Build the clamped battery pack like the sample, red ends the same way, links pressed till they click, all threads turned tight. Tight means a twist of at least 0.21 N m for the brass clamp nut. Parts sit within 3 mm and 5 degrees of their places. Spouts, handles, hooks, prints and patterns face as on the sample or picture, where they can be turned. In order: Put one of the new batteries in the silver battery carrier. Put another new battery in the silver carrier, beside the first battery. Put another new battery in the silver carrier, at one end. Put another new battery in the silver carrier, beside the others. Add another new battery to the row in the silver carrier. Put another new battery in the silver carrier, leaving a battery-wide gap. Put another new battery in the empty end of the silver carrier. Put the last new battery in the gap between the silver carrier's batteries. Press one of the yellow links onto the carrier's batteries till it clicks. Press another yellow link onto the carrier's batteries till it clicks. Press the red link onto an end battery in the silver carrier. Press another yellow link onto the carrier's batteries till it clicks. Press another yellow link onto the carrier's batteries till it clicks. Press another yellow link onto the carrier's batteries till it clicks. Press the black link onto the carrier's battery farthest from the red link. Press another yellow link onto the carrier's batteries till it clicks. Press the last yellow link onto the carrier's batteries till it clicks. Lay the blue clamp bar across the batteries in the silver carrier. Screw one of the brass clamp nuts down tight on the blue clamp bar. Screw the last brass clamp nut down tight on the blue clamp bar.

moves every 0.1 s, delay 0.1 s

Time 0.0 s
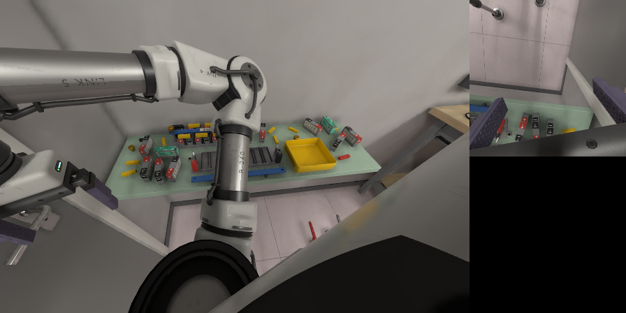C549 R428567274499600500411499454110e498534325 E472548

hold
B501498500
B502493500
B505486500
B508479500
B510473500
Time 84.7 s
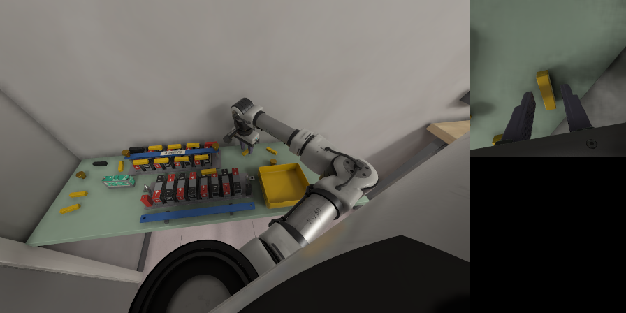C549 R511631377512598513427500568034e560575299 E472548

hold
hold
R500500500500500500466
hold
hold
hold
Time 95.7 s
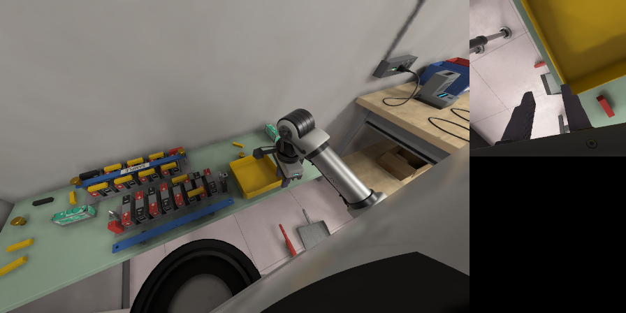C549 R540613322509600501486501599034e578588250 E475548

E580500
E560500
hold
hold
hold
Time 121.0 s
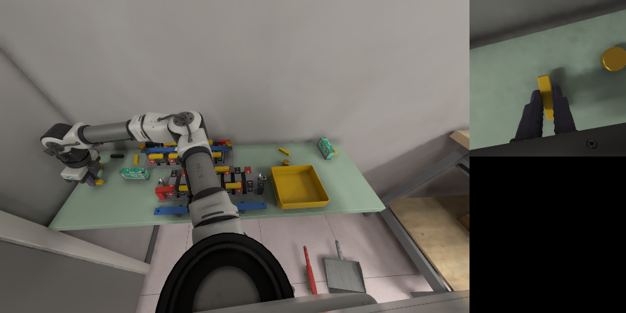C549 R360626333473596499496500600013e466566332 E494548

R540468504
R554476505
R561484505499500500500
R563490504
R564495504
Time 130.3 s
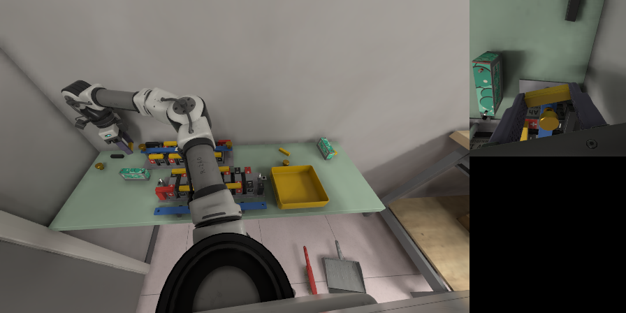C549 R391609363509599504463499593053e469556332 E494548

R544487486498479501500
R548496485499477500500
R549499485499476500500
R550501484498476500500
R550501484498476500500
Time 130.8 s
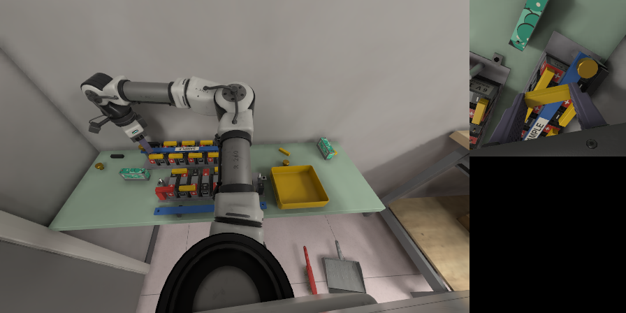C549 R415604355506600507429499571053e497549333 E494548

R549501484499476500500
R549501484500476500500
R550502484500476500500
R550503484499476500500e554513482
R549506484499476500500
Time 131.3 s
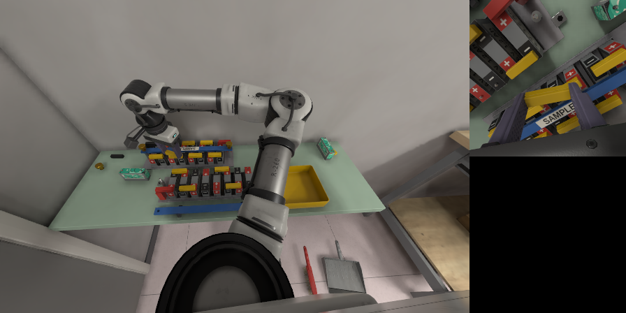C549 R442604347503600509406499533053e526550328 E494548

R547508485500477500500
R541512487500480500500
R532515489500484499500
R519516494500490499500
R509514497500495500500
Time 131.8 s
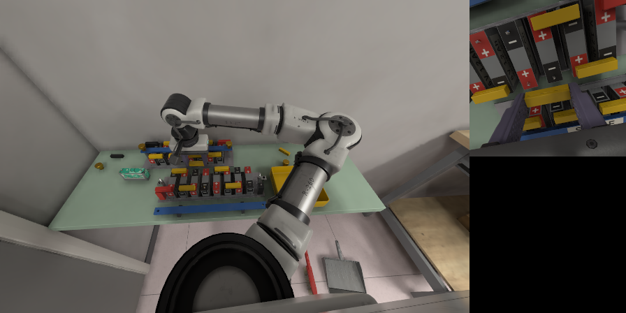C549 R463610340500599510400500498053e550558316 E494548

R503508499
hold
R499500500
hold
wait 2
R500504500
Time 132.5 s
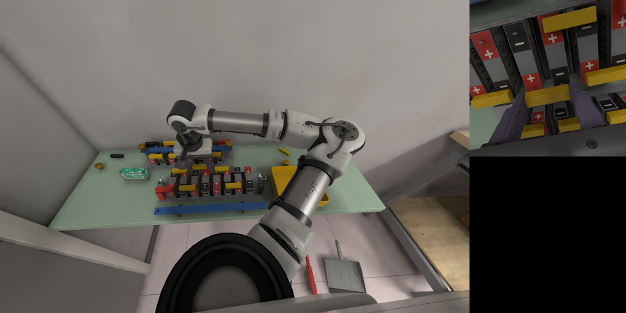C549 R464613339499599510400500495053e553560314 E494548

R500509500500499500500
R500510500
R500510500
R500511500
R500512500
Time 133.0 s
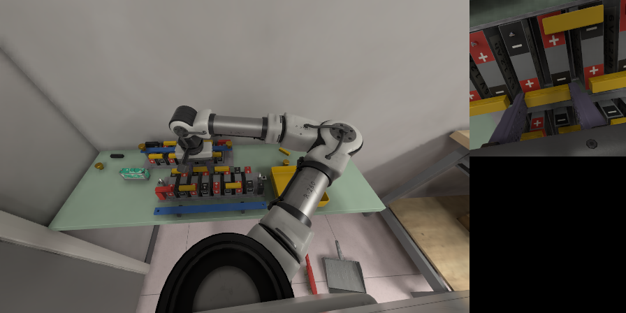C549 R464617339499599510400500494053e553562314 E494548

R500514500
R500517500
R500517500
hold
hold
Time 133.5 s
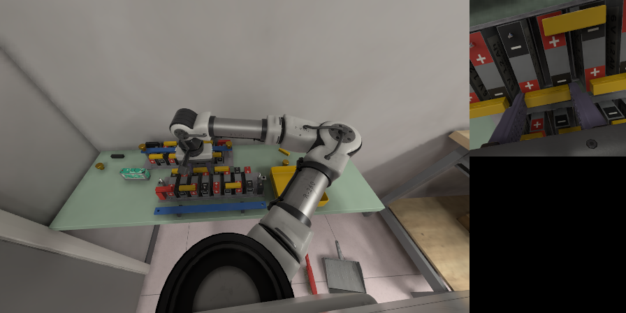C549 R464618340499599512400500494053e553563315 E494548

hold
R500511500
R500506500
R500503500
R500499500
hold
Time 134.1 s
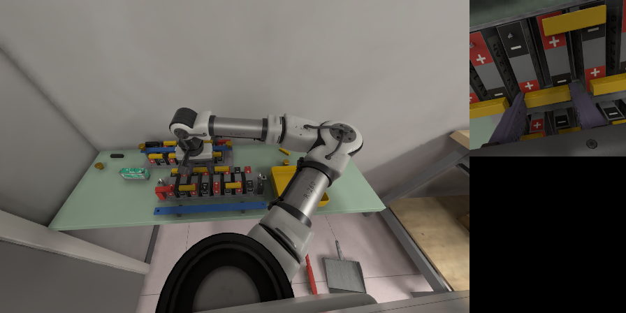C549 R464618339499599511400500494053e553562314 E494548

hold
R500499500500500500510
hold
hold
hold
hold
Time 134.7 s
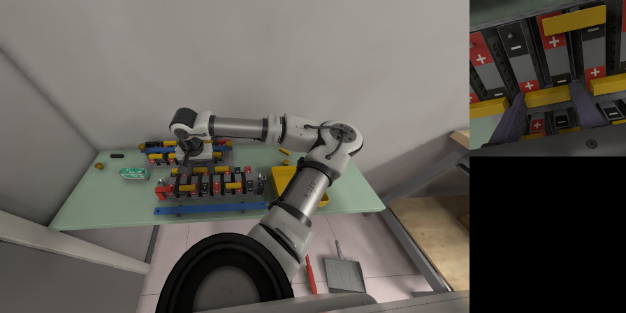C549 R464618339499599511400500494053e553562314 E494548

hold
R500500500
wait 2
R500492500
R498483501
R492480503
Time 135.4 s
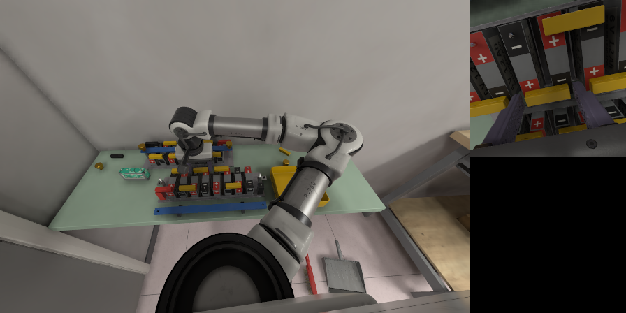C549 R464616339499599511400500494063e553561314 E494548

R482483505
R464487511500501500500
R449491516500502499511
R440495518
R437497518501501500500
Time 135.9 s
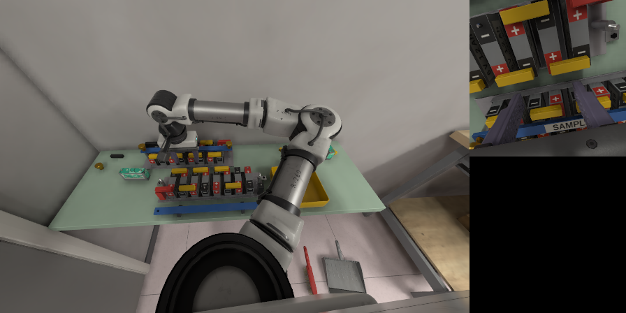C549 R450608344500599511400500496063e539556323 E494548

R437498518
R437499519502501500500
R436500519502502500500
R436501519
R436501519501501501500
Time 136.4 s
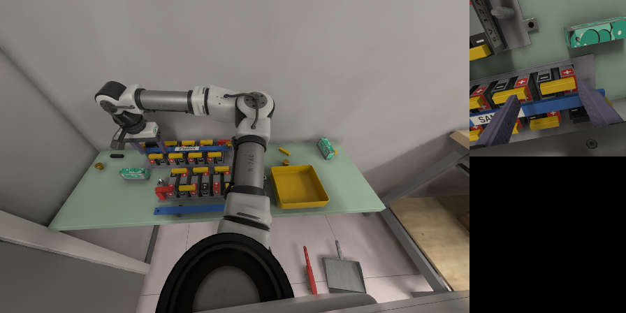C549 R416607354501599512400501498074e504554334 E494548

R436501520502501501500
R436501520502501500500
R437503519502501500500
R441511518
R446518517502501501500
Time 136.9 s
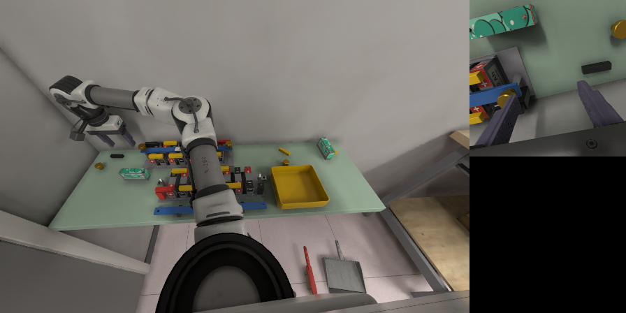C549 R382607364501599513400501500074e467557331 E494548

R459526513
R472534509
R485531507
R494522504501500500500
R499512502
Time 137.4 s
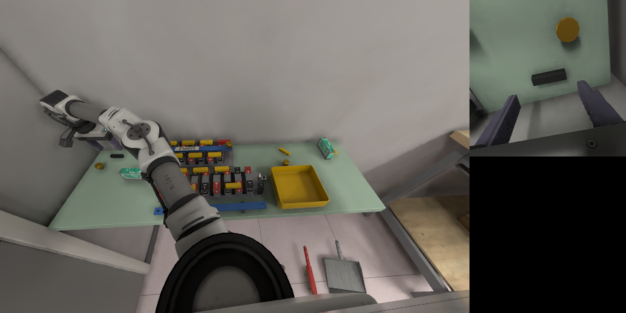C549 R362620370500599513400500501074e442567320 E494548

hold
hold
hold
hold
R501509500500501500500
R501519500
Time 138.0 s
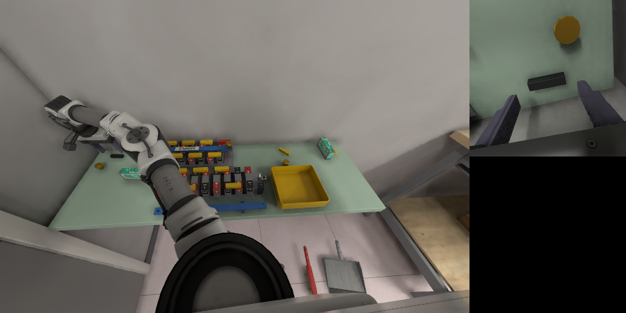C549 R362623370500599514400500502074e441568320 E494548

R501522501500501500500
R500517501
R500509500
hold
R500500500
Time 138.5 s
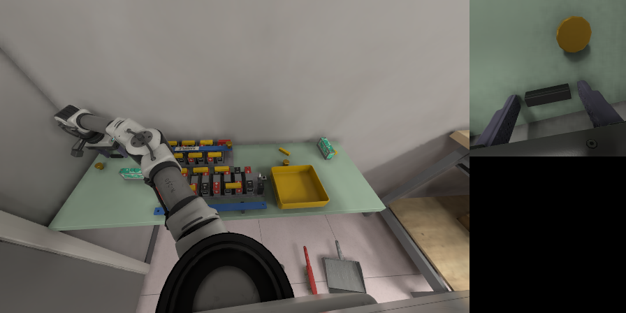C549 R362632370500599514400500503074e442572321 E494548

R500500500500500500460
R500500500500500500460
R500500500500500500460
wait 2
R500500500500500500460
R500500500500500500490
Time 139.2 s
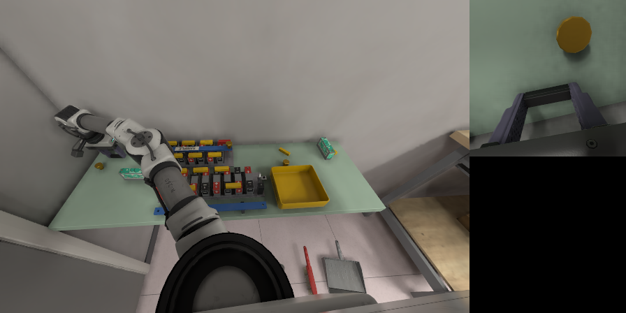C549 R362632370500599514400500503053e442572321 E494548

R500500500500500500490
R500500500500500500490
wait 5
R500492500
R501481500500501500500
R505466498500503501500
R512456496499507501500
R523455494498513502500
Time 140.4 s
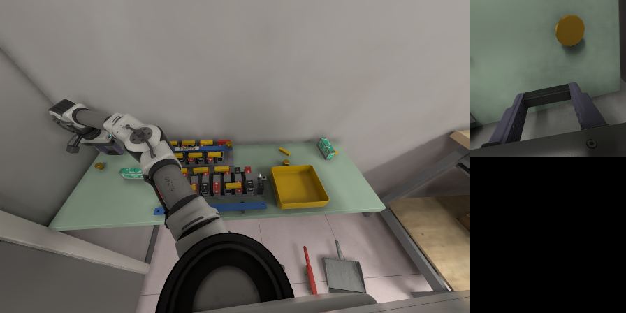C549 R362626370500599514400500504053e443568322 E494548

R532462491498518502500
R539474488498522502500
R543484486497525502500
R545493486497526503500
R546497486497526503500
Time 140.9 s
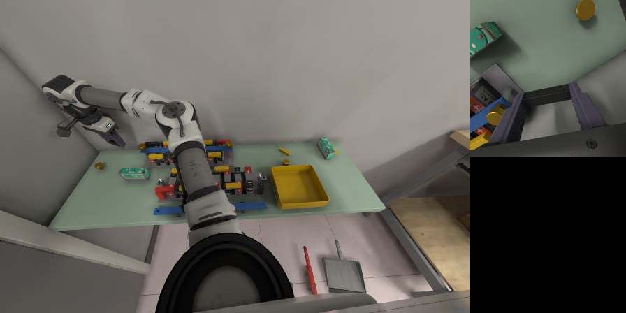C549 R380606365500599511408496538053e465557331 E494548

R546499486497526502500
R545500486497526502500e547500507
R545501486497527502500e547499504
R546501486497527501500e547497500
R546500486497526501500
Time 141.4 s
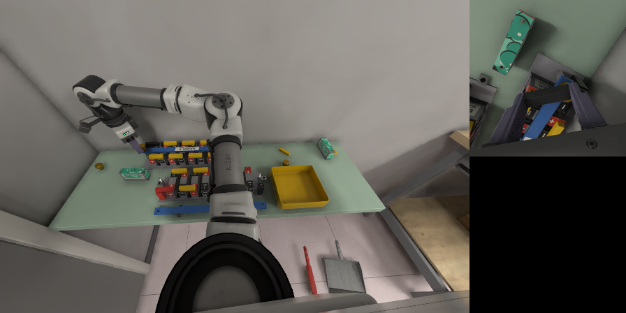C549 R404606357500600507436495577053e492555335 E494548

R545500486497526501500
R545500486497527501500
R545500486497527501500
R545500486498526500500
R546500486497526500500
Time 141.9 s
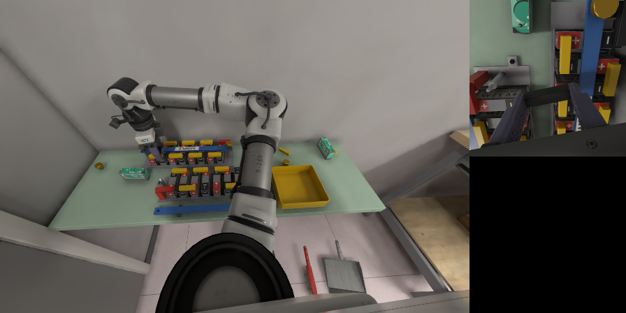C549 R429605349500600502480498598053e517552331 E494548

R546500486497526500500
R545500486497526499500
R545500486498526499500
R545500486498526499500
R545499486497526499500
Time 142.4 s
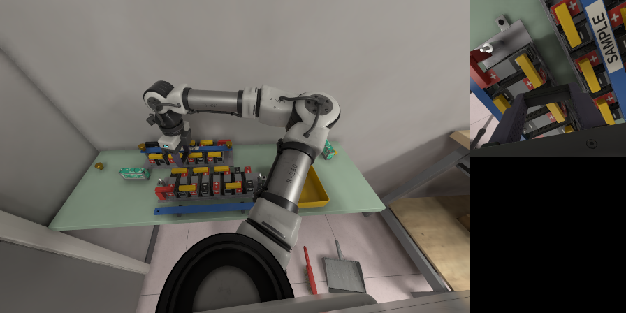C549 R453606342500600498528502596053e540549320 E494548

R545499487497525498500
R545500487497525498500
R545501486498526498500
R545501486498526498500
R545501486498525498500
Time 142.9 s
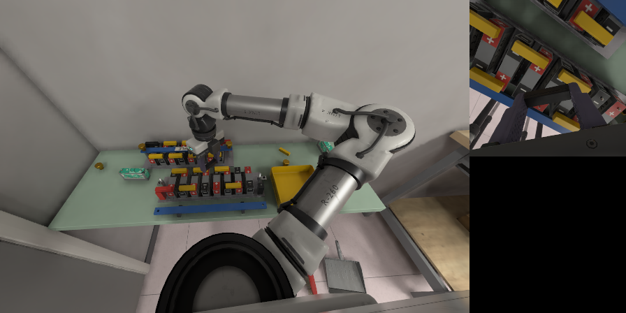C549 R477606334500600493570505572053e560546301 E494548

R545502486497525497500
R545503486497526497500
R545505487497526497500e520500458
R543506487498524497500e517501459
R537508488498521497500
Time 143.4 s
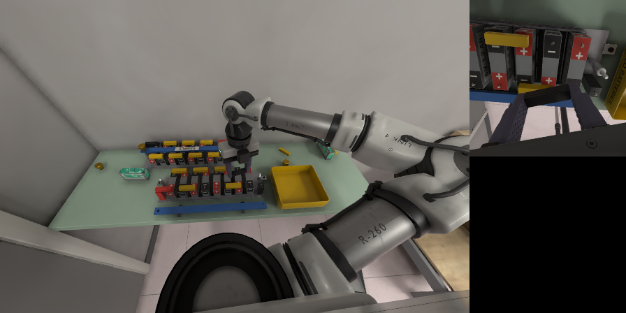C549 R502607326500599489595503531053e573544278 E494548

R529510491498517497500
R518512495499510498500
R509511498500504499500
R503507499
hold
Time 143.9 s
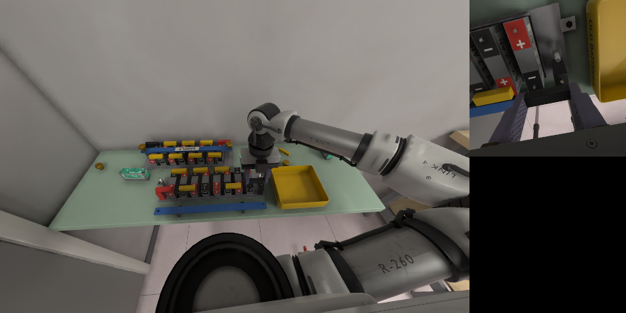C549 R515613322500599486600500505053e577546266 E494548

hold
hold
hold
R499505501500501500500
R499510501
R499514501501501500500
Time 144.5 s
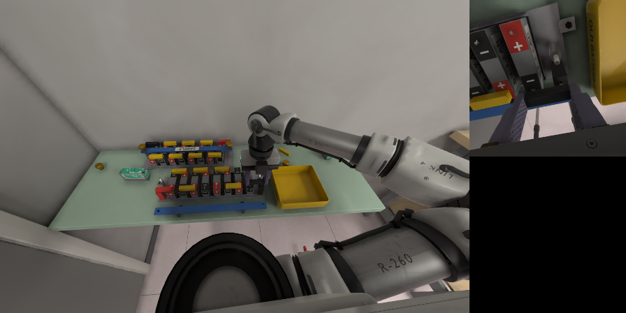C549 R515615322500599486600500504053e577546266 E494548

R500515500
R500514500
R500514501
R500514501
R500514501
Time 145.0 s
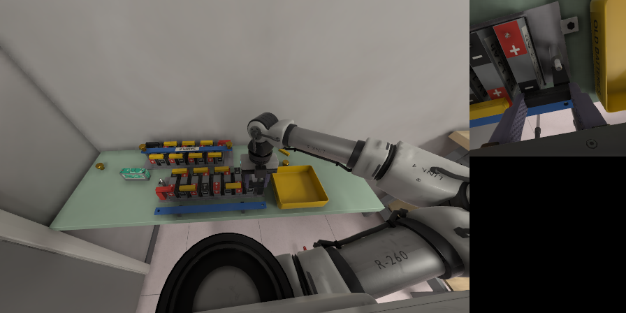C549 R515619323500599487600500504053e578548268 E494548

hold
hold
R500510501
R500506501
R500502501
R500499501
